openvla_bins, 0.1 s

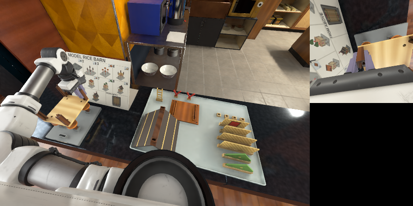R -389 -46 649, 0 61 79, -22 77 -59, 18. Base. Head 8 52. Camera 650, 0 -61 -79

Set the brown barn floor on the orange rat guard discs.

128 130 131 128 129 129 0 128 128 128 128 128
